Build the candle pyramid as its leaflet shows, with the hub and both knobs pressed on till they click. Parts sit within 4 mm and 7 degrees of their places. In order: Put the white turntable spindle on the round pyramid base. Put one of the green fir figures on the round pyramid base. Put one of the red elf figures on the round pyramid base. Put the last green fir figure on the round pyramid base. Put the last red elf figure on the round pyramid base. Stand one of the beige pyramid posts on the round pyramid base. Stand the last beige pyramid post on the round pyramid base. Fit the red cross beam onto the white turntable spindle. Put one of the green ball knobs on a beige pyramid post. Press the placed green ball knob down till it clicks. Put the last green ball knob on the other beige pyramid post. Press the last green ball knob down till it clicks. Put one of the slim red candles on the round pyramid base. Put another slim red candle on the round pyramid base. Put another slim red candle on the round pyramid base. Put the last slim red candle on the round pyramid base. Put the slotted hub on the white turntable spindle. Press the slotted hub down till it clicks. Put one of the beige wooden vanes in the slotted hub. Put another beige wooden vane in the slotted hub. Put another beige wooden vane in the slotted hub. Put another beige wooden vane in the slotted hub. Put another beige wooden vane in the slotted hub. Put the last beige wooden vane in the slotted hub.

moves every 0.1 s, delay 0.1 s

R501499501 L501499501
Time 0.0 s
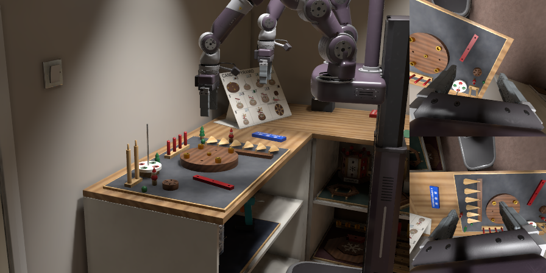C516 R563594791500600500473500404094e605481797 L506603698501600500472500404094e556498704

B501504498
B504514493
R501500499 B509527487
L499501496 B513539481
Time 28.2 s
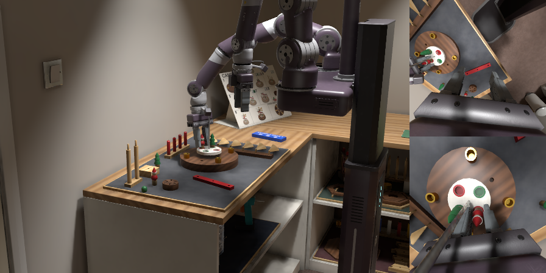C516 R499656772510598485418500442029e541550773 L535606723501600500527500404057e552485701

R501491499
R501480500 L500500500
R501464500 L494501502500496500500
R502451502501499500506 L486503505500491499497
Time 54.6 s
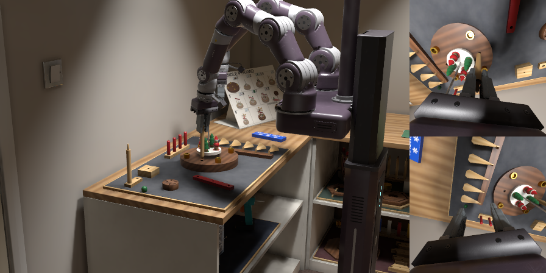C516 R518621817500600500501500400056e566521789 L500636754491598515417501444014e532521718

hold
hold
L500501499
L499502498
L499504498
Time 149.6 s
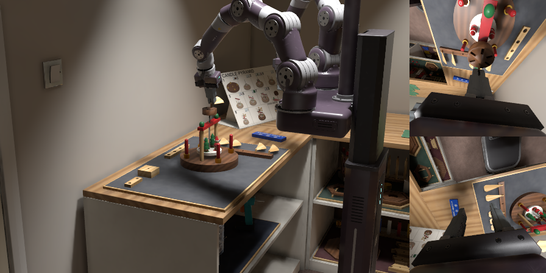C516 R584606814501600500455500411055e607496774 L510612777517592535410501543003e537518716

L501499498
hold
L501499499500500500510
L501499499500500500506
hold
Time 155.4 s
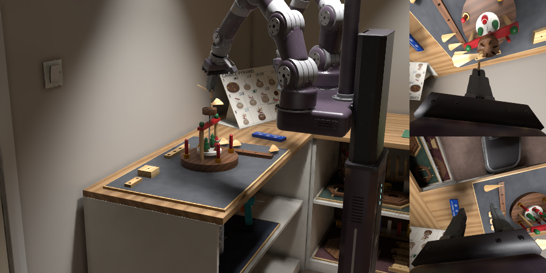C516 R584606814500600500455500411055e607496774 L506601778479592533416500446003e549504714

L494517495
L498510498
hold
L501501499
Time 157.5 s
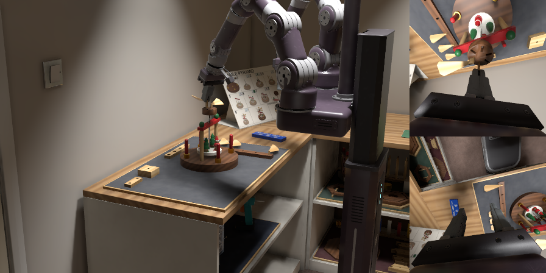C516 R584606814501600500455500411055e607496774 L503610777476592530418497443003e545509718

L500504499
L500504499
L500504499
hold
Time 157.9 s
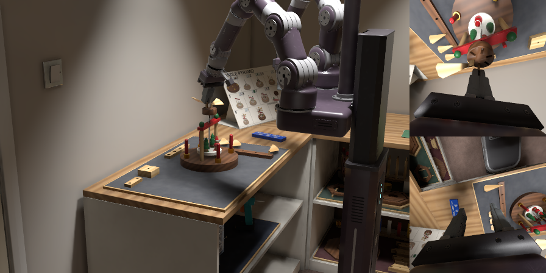C516 R584606814500600500455500411055e607496774 L503612777476592530418497443003e544510719

L501500498
hold
hold
R494503498501496501500 L501499499500500500510
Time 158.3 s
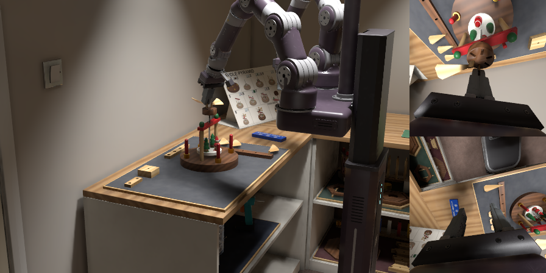C516 R584606814500600500455500411055e607496774 L503613777476592530418497443003e544510719

R486508498501490502495 L500498499500500500506
R474516498501483504500 L500492499
R462524498501476506492 L500485496500500500506
R454528497501470507500 L498483481498497498500
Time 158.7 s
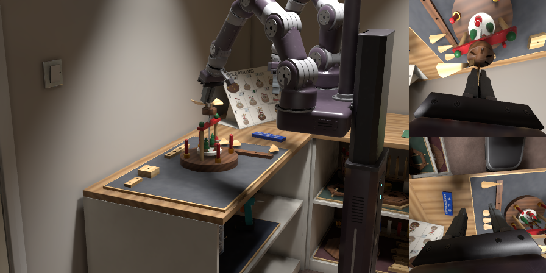C516 R576611814497600501472500404043e604498777 L503611777476592530418497443008e544510718

R452530495501468508495 L494484464496493496511
R451531495500468509500 L492490450494491495500
R450531495499467509494 L491497442493490494509
R450531494498467508500 L491500439493489493500
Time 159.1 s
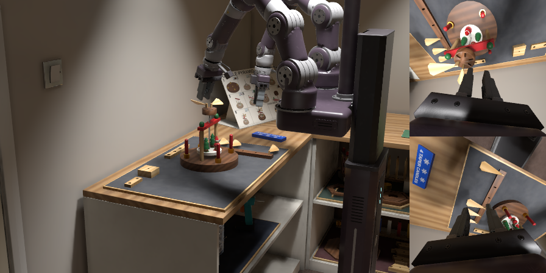C516 R555625812487599496519499402032e590507787 L500606761479595522424498435032e545504710

R451531494498467508494e462532521 L491501439493488492509e496497487
R451531494497467508500 L491501439493488492500
R451531495496468508494 L491501439494489492508
R453530494495468507500 L492500440494489492500
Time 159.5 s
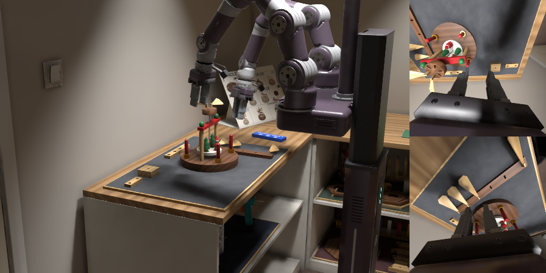C516 R534639810482597484563499423020e575522795 L495606736487599510435500424049e543500700

R456529494495470506500 L493500442494489492505
R466529496495476505500 L494500450495490493500
R477528498497484504500 L495500460496492495500
R489523499499492502500 L497499471497494496500
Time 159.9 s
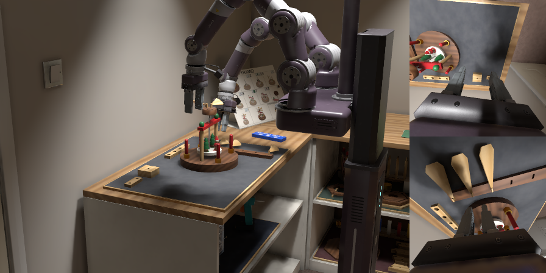C516 R517652808485594470588499453020e562541800 L492606713497600503447501415054e539499692

R497516499500497501497 L499499481498496497500
R500508500 L500499490
R501502500 L500499496499500500503
hold
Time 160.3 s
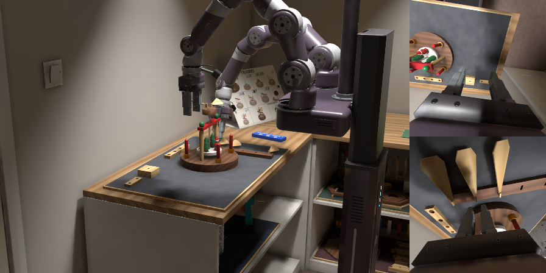C516 R515658808486594469591499458017e559550801 L491606707500600501451501413055e537499688

hold
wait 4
L502500500
hold
hold
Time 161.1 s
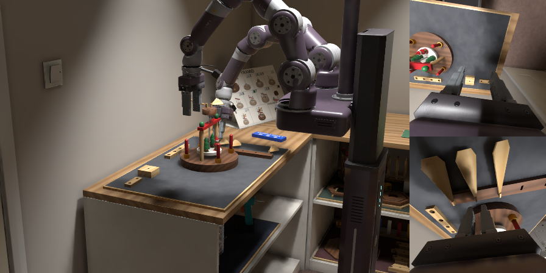C516 R515658808486594469591500458017e559550801 L491606707500600500451500413057e537499689

hold
R500507499
R500514500
R501515500
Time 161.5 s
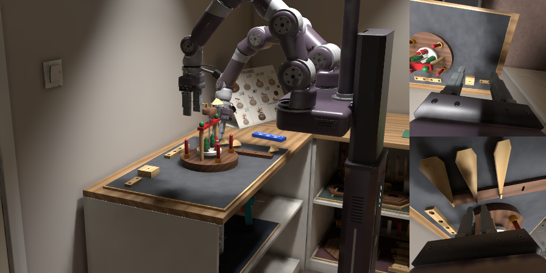C516 R515660808486594469591500458017e559551801 L491606707500600500451500413057e537499689

R501512500501501501500
R501506499
hold
R501499499
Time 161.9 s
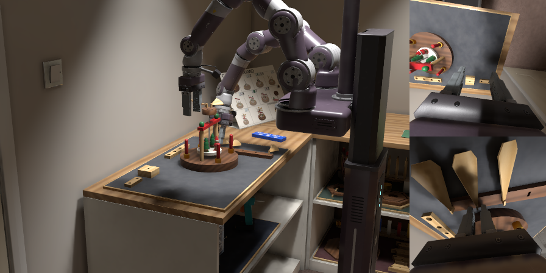C516 R515665808485594469590500457017e558555802 L491606707500600500451500413057e537499689

R501499500500500500483
hold
hold
hold
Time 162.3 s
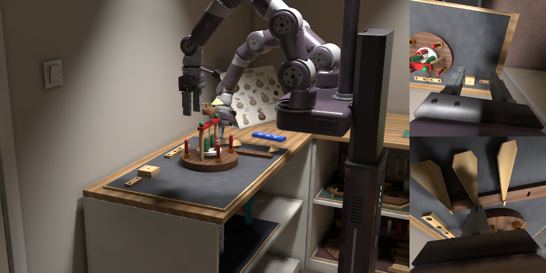C516 R515665808485594469590500457003e558555802 L491606707500600500451500413057e537499689

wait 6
R501491500
R501480500
R500464500500501500500
R499450499500504500500
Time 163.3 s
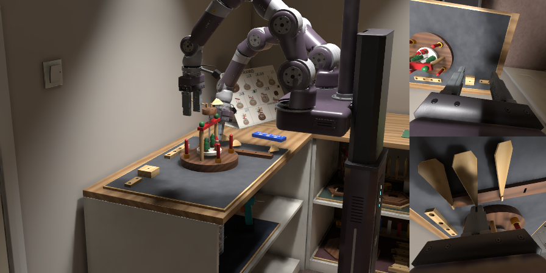C516 R515659808485594470590501457003e559552801 L491606707500600500451500413057e537499689

R498441498500510499500
R497438498500516499500
R496438498500521499500
R495438497501526498500
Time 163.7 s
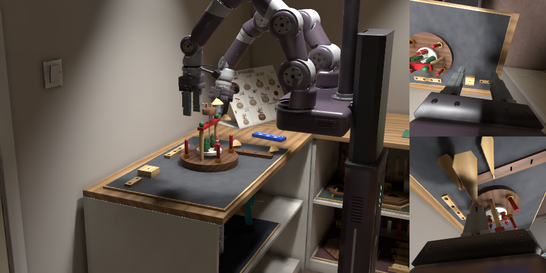C516 R513634808479594474581501441003e564532797 L491606707500600500451500413057e537499689

R494438496501529498500
R493439492500530498500
R494445480500529498500
R495454466500528498500
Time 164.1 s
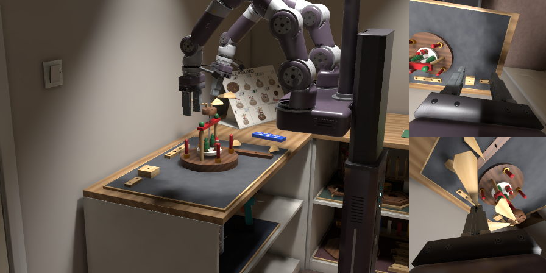C516 R511608806473595486549501413003e573513787 L491606707500600500451500413057e537499689

R496471452500523498500
R497487443500517499500
R497497441500513499500
R498503446499510499500
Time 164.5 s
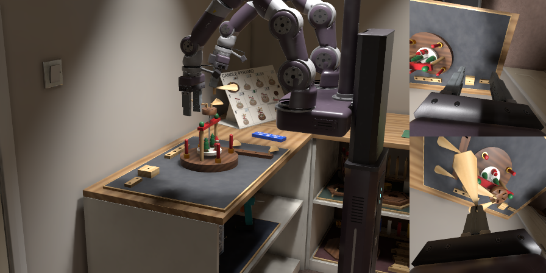C516 R509598785472596496519502402003e579503773 L491606707500600500451500413057e537500689

R499513462499507500500
R500520479
R501518491499501500500
R501510497
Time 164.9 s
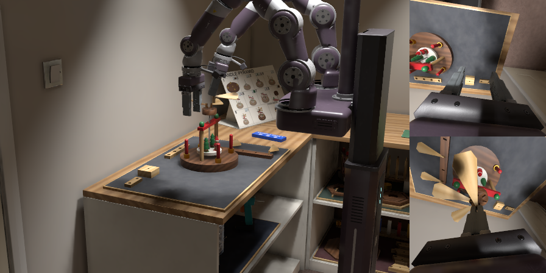C516 R508605771472596498511501401003e577503765 L491606707500600500451501413057e537500689

R501504499 L501499500
R502502500
hold
hold
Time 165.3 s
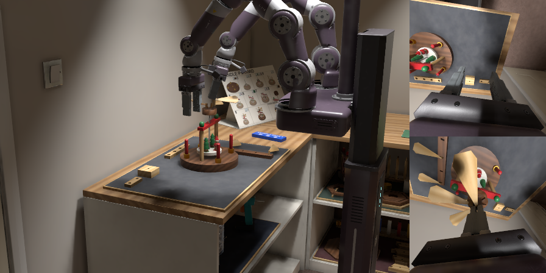C516 R508607771472596497511500401003e576505765 L491606707500600500451501413057e537500689

hold
R501500500
R502501500501500500500
R503502499
R502502499
R501501500
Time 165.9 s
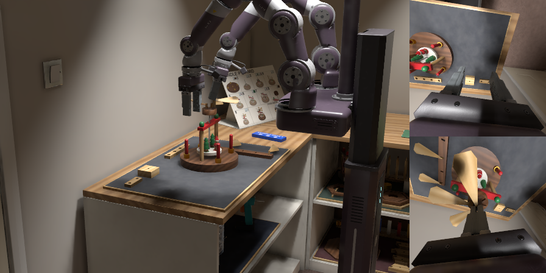C516 R509608770472596498511501401003e575505765 L491606707500600500451501413057e537500689

R501501500
R501501500
R501501500
R501501500
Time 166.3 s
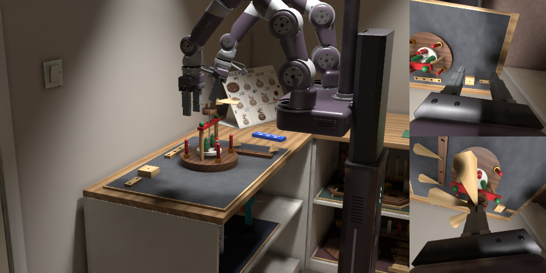C516 R509609770472596498511501401003e575505765 L491606707500600500451501413057e537500689

R501502500
hold
R501501500
R501502500
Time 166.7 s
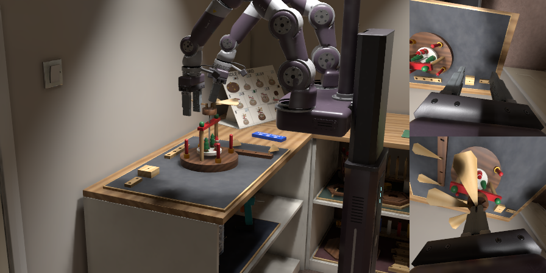C516 R509609770472596498511501401003e574506765 L491606707500600500451501413057e537500689

R501504500
R502504500
R502504500
R501503500
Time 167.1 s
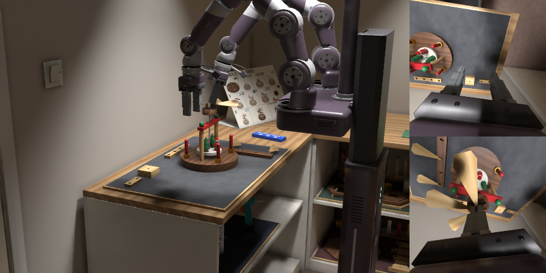C516 R509611770472596498511501401003e574507765 L491606707500600500451501413057e537500689

hold
R501500500
hold
hold
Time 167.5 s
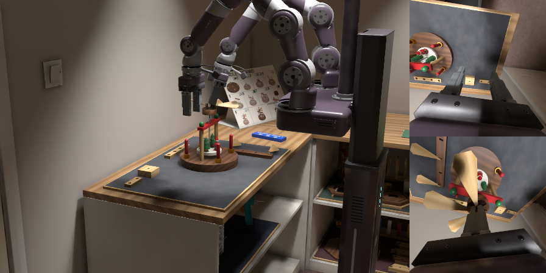C516 R509612770472596498511501401003e573507765 L491606707500600500451501413057e537500689

hold
R501499500500500500510
R501499500500500500506
hold
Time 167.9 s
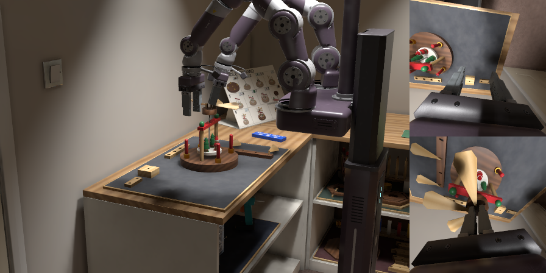C516 R509612771472596498511501401011e573507766 L491606707500600500451501413057e537500689

hold
R501498500
R502491500
R504482501500499500500
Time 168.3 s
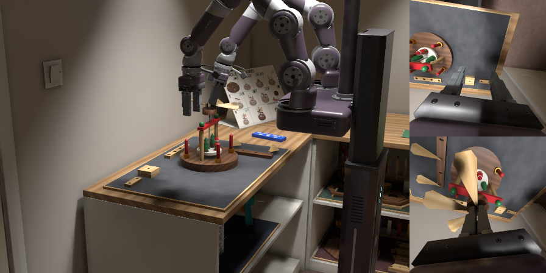C516 R509612771472596498511501401008e573507766 L491606707500600500451501413057e537500689

R513473507500494500500
R525470514500489500500
R539485522500482499500
R546505529500476499504
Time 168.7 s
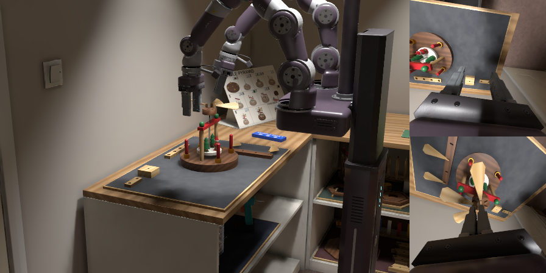C516 R516601775472596495522501403008e582501766 L491606707500600501451501413057e537500689

R538525532500472498500
R525539533500470498500
R511548531501470498500
R502553529501471499505
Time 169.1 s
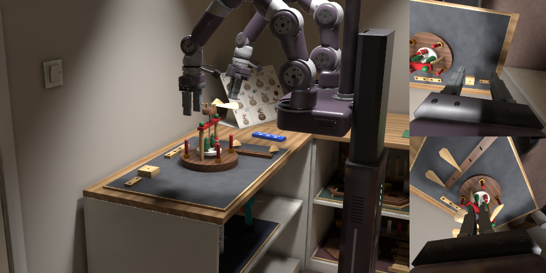C516 R529613788479596484560500420012e584504775 L491606707500600501451501413057e537500689

R499555526501474499500
R499554523501477500500
R500553518502481500500
R500550513502487500500
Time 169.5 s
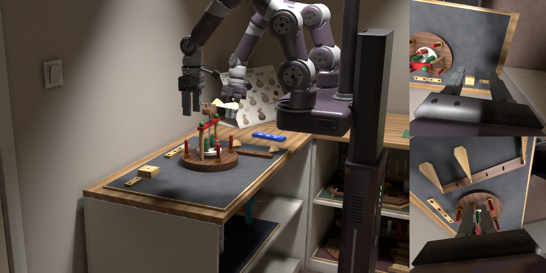C516 R528636799487597478585499448017e572522789 L491606707500600500451501413057e537500689

R500544508501492500500
R501538504501496501500
R501529501501498501500
R501519500
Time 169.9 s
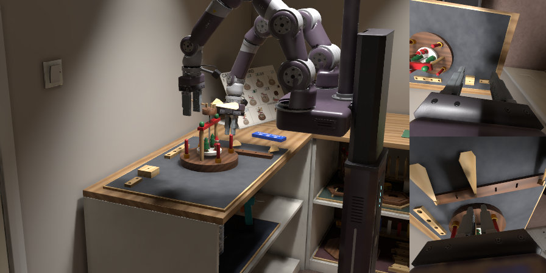C516 R528655802490597477591499458017e565538795 L491606707500600500451500413057e537499689

R501509499
hold
R501500500
hold
hold
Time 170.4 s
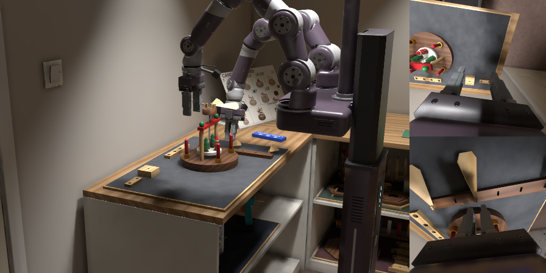C516 R528658802490597478591500458017e564542796 L491606707500600500451500413057e537499689

hold
R500507500
R500514500501500500500
R501516500
R501512499
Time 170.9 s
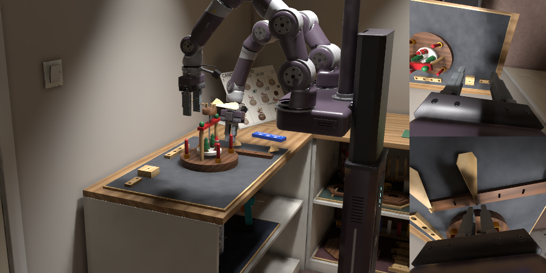C516 R528662802490597478591500458017e563545796 L491606707500600500451500413057e537500689

R501506500
R501502499
hold
R501499499500500500483
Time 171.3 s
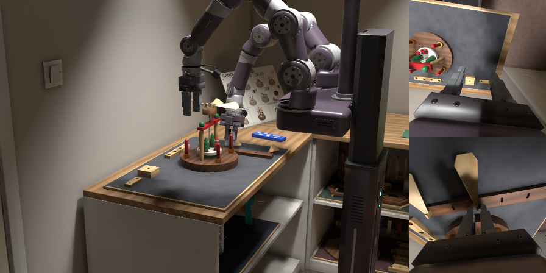C516 R528665802490597479591500458017e562548796 L491606707500600500451500413057e537499689

hold
R501499500
hold
hold
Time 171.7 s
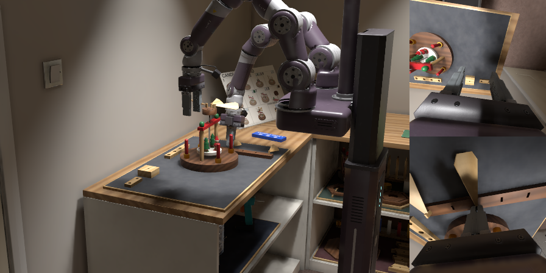C516 R528665802490597478591500458003e562548796 L491606707500600500451500413057e537499689

hold
R501491500
R501480500500501500500
R501465500500504500500
R502454499500508500500
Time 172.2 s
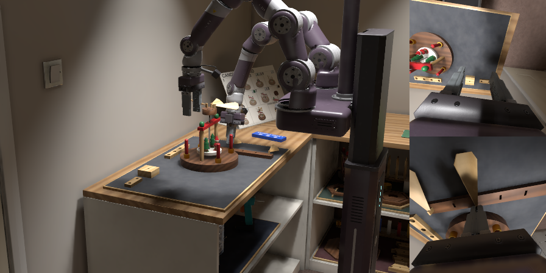C516 R528661802489597479590500457003e563545796 L491606707500600500451500413057e537499689

R504447497500517499500
R506445496500526499500
R507445496500531499500
R507447497500533498500
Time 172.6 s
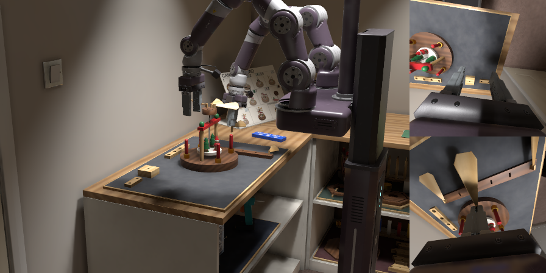C516 R529640802484597483577501436003e571526790 L491606707500600500451500413057e537500689

R508449496500534498500
R507450495500534498500
R503453493500534499500
R499458490500534499500
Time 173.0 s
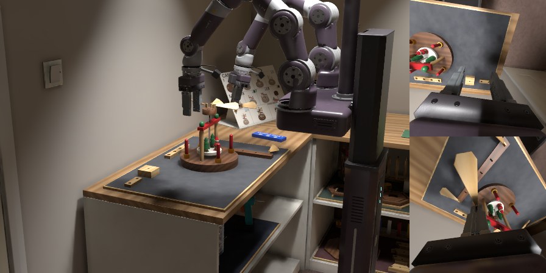C516 R532618800480598493537501407003e582508781 L491606707500600500451500413057e537500689

R493465484499534498500
R487472479499533498500
R480479474499533499500
R475485469500534500500
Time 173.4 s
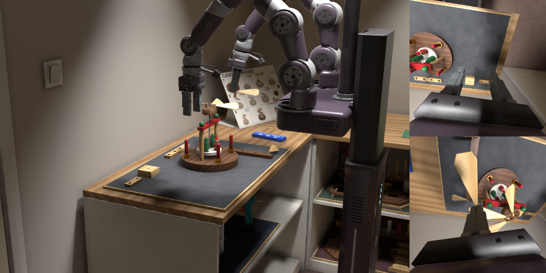C516 R529602794481598503487501401003e587499772 L491606707500600500451500413057e537500689

R470491464499534499500
R467495462499534499500
R467500462499533500500
R470506465499529501500
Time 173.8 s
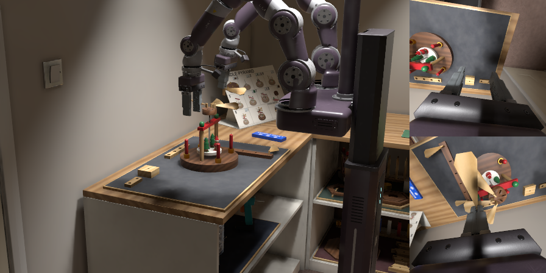C516 R517598779487598512441502419003e580500765 L491606707500600500451500413057e537500689

R481515476499519501500
R492522489499509501500
R498518497499504501500
R501510500
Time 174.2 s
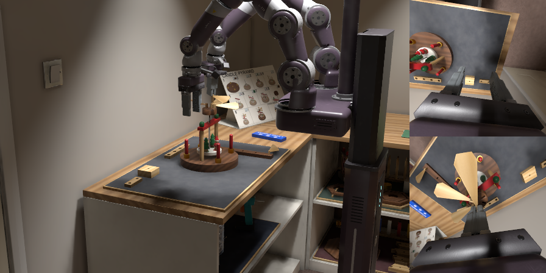C516 R507604769490598515420501440003e570507760 L491606706500600500451501413057e537500689

R501505500
hold
R501500500
hold
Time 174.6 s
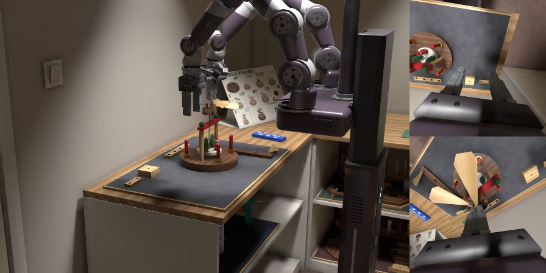C516 R507607769490598515419501441003e568508760 L491606707500600500451501413057e537500689

hold
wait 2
R502501500
R503502499
R503502499
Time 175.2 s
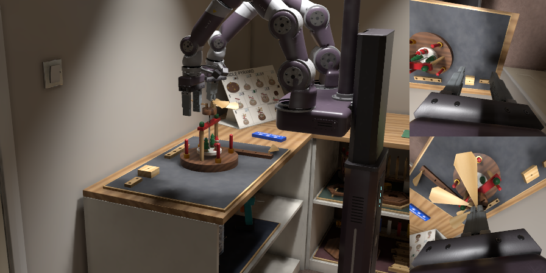C516 R508608769490598515419501441003e568508760 L491606707500600500451501413057e537500689

R502501500
R501501501
R501502500
hold
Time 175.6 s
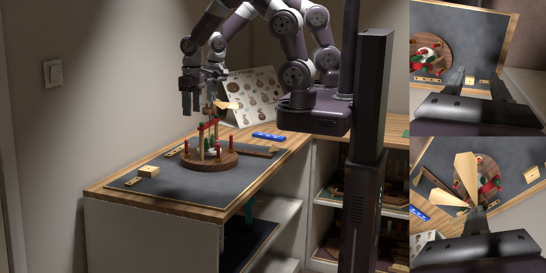C516 R508609769490598515419501441003e568508760 L491606707500600500451501413057e537500689

R502501500
R502501500
R501501500
R501501500
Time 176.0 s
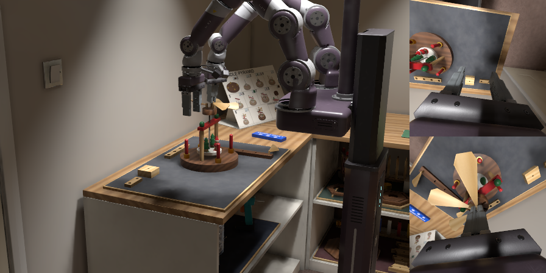C516 R508609768490598515419501441003e567509760 L491606707500600500451501413057e537500689

R501501501
R501503500
R501504500
R501504500
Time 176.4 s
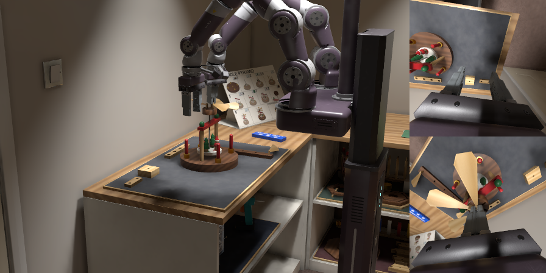C516 R508611768490598515419501441003e567509760 L491606707500600500451501413057e537500689

R501504500
hold
hold
hold
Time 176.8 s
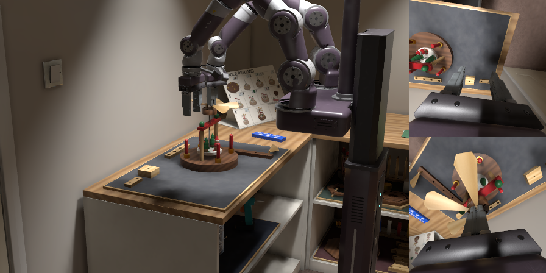C516 R508612768490598515419501441003e566510760 L491606707500600500451501413057e537500689

hold
R501500500500499500510
R501500500500499500506
R502500500500500500500
hold
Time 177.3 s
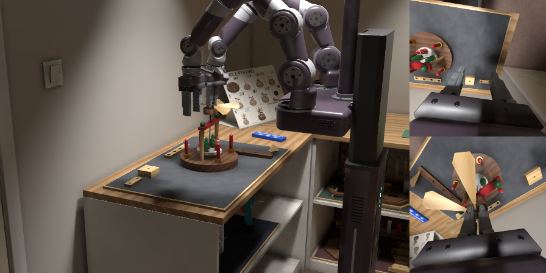C516 R508612768490598515420501440008e566510760 L491606707500600500451501413057e537500689

R501498501
R501492501
R504485502500501500500
R515482511501504501500
